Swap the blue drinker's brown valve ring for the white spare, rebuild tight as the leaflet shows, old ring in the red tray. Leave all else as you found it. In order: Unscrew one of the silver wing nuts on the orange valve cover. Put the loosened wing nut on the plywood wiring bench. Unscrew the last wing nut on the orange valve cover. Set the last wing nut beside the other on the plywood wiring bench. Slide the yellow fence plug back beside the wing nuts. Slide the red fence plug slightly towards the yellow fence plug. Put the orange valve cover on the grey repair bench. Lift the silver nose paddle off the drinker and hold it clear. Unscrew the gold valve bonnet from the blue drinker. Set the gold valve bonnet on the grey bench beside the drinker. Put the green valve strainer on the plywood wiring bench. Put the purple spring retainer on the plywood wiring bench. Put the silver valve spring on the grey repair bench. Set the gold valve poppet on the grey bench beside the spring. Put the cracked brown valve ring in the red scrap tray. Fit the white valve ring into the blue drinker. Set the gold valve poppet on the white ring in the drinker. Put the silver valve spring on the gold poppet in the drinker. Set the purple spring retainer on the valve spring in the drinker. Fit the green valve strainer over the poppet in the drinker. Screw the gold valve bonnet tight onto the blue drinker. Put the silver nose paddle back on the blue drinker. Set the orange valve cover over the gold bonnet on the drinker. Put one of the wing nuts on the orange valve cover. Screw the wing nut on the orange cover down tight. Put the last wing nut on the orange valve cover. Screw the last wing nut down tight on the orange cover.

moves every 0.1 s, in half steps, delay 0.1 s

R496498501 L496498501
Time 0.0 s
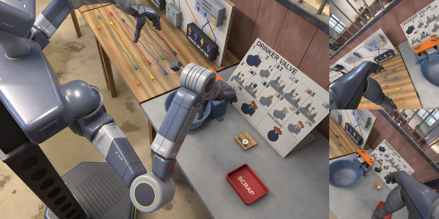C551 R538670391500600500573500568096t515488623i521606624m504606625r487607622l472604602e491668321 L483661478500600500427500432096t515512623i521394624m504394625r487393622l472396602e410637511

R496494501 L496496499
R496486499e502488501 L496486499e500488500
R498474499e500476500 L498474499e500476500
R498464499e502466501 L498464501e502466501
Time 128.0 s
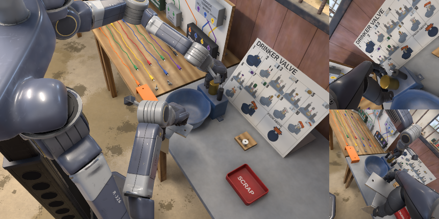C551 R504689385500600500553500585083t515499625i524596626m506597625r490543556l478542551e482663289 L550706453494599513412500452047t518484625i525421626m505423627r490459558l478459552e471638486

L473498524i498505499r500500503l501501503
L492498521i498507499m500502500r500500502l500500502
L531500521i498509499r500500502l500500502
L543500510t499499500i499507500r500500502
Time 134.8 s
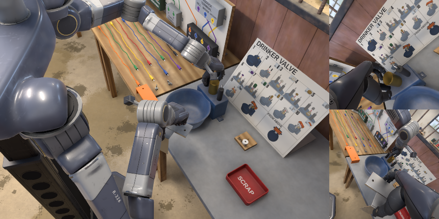C551 R503689386500600500553500585083t516498625i524596626m505596626r490543556l478542551e482663289 L547705457494599512412501452041t515480624i525419626m505429624r490460566l479461560e468638489

L544498509i499508500m501496501e524498477
L524498492i500501500e518500481
L505498481i501497501e515502484
L503498475e512502485
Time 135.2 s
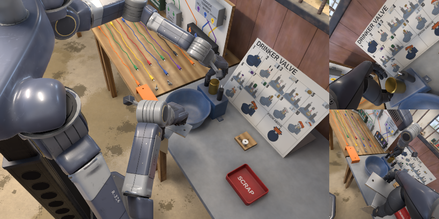C551 R503689385500600500553500585083t516498625i524596626m505596626r490543556l478542551e482663289 L553705459493599512412500452041t512484624i523430625m506426625r490460566l479461560e471637486

L508498475t506495500e513504484
L511498477i500499500e515500482
L516498481t508492501
Rt500537498 L521498485t507490500
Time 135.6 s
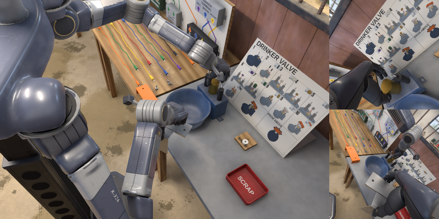C551 R503689386500600500553500585083t516498625i524596626m505596626r490543556l478542551e482663289 L554705455493599512412500453046t512487624i524426626m506426625r490460566l479461560e473637483

L505498481t506488500
L474498468t503488499
L460498476t500493499
L473498504t497502500
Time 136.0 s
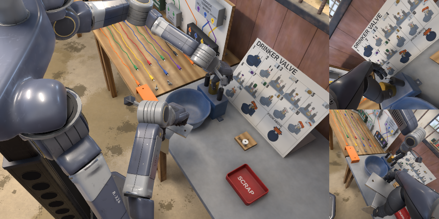C551 R504689385500600500553500585083t515498625i524596626m505596626r490543556l478542551e482663289 L555705449493599512412500453036t519477625i524426626m506426625r490460566l479461560e475638481

L486498518t496505500
Lm499506499
Lm499507499
Lm498509498
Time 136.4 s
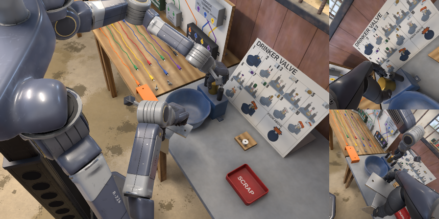C551 R504689385500600500553500585083t515498625i524596626m505596626r490543556l478542551e482663289 L552705450494599512412500453041t516479624i524426626m507420626r490460566l479461560e473638483

Lm498510498
L491500507m498511498
L483500517e491494512
L478500524m499512497
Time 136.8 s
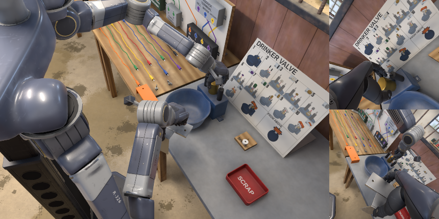C551 R504689385500600500553500585083t515498625i524596626m505596626r490543556l478542551e482663289 L552705451494599512412500453042t515480624i524426626m506420626r490460566l479461560e473638484

L477500525m499513497
L476500523i499505499m500512496
L475500520i499507499
L495500517i499509499m501502499
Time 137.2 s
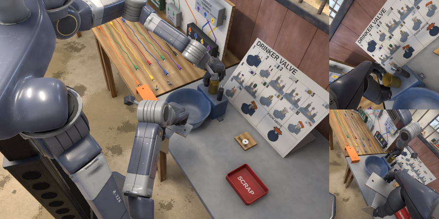C551 R503689386500600500553500585083t515498625i524596626m505596626r490543556l478542551e482663289 L548705456494599512412501452040t515480624i525419626m505431624r490460566l479461560e469637488

L531500519i499510499m501494502
Rt502538498 L543500510i499508499m501492503
L523498492i500501500e520494482
L506498479i500497501m500497501e517494485
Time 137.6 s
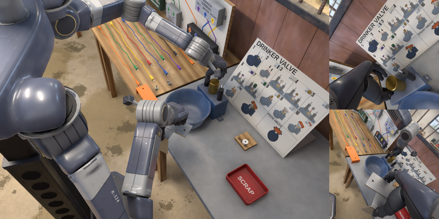C551 R503689385500600500553500585083t515498625i524596626m505596626r490543556l478542551e482663289 L552705460493599512412500452038t514482624i523429625m506429624r490460566l479461560e470638487

L503498475
L507498477t506495500
L511496477t507494500i500499500
L517496479t508492500
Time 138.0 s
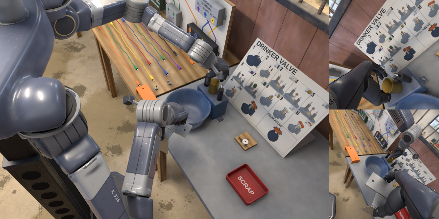C551 R503689386500600500553500585083t515498625i524596626m505596626r490543556l478542551e482663289 L553705456493599512412500453045t510486624i524426626m506426625r490460566l479461560e472637484

L522498483t507490500
L505498481t505488499
L473498470t503488499
L459498478t500494499
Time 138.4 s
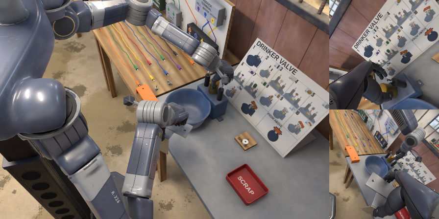C551 R504689385500600500553500585083t515498625i524596626m505596626r490543556l478542551e482663289 L557705451493599512412500453040t518481625i524426626m506426625r490460566l479461560e475637481

L471498504t497502500e490496513
L483498521t496505501
L482500530m499506499
L480500529m498508498
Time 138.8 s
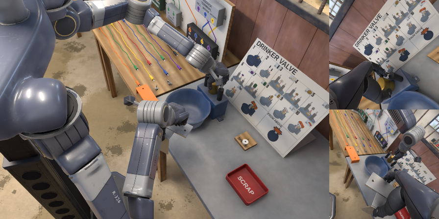C551 R504689385500600500553500585083t515498625i524596626m505596626r490543556l478542551e482663289 L552704450494599512412501453040t517478624i524426626m508419626r490460566l479461560e473637483

L478500528m498510498
L477500525m499510498
L474500522t500500499i499507499
L494500521i499509499m500502500
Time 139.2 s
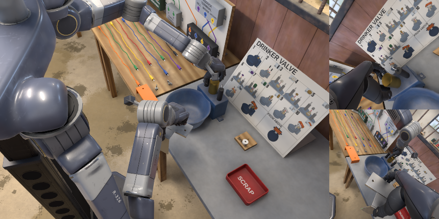C551 R504689386500600500553500585083t515498625i524596626m505596626r490543556l478542551e482663289 L549704456494599512412501453042t515481625i525419626m506427625r490460566l479461560e469637488

L531500519i499510499m500497501e513494490
L542500508i499508499e526492478
L525498490i500501500m501497501
L508498480i500497500
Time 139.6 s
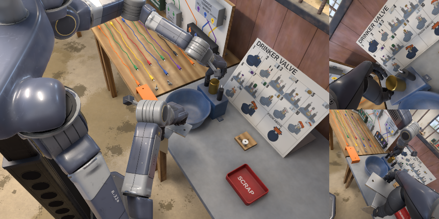C551 R503689386500600500553500585083t515498625i524596626m505596626r490543556l478542551e482663289 L552705460493599512412500452038t514482624i523429625m506427625r490460566l479461560e470636487

L503498475
L507496477t506495501m500499500
Rt503538498 L511496477t508494501
L517498479t509492500
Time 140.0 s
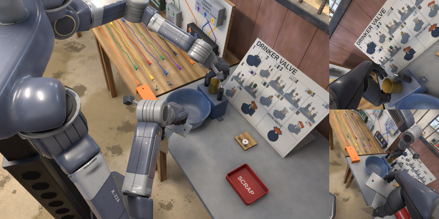C551 R503689386500600500553500585083t515498625i524596626m505596626r490543556l478542551e482663289 L554705456493599512412500453045t510486624i524426625m507426626r490460566l479461560e472637484

L522498483t508489500
L505498481t506487499
L471498469t502487499
L457498477t499494499e492500510
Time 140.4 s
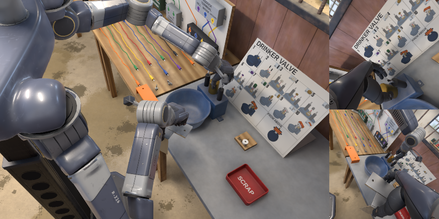C551 R504689385500600500553500585083t516498625i524596626m505596626r490543556l478542551e482663289 L557705451493599512412500453040t519481625i524426625m506425626r490460566l479461560e475637481

L471498504t496503500e490496513
L483498521t496505500e487496516
L483500528t497505500m499507498
L482500523m498509498
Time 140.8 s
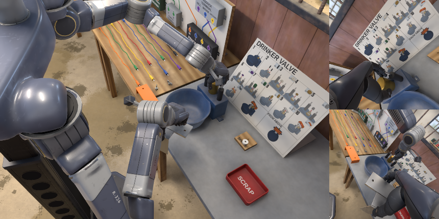C551 R504689385500600500553500585083t516498625i524596626m505596626r490543556l478542551e482663289 L552704450494599512412501453040t516478624i524426625m508419627r490460566l479461560e473637484

Lm498510497
Li499504500m499511497
Rt500538498m500481499 Li499506500m499511497
Li499507500m500511498
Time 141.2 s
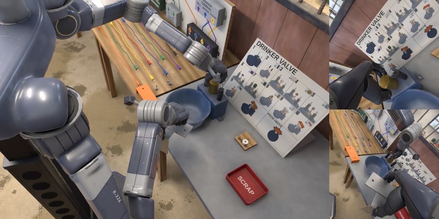C551 R504689386500600500553500585083t516498625i524596626m505596626r490543556l478542551e482663289 L550704453494599512412501453044t515480624i525421625m506421626r490460566l479461560e471637486

L492500499i499508500m500512498
L487500506i498509499
L483500515i498509499m500511497
L476502518i498510499m500510497
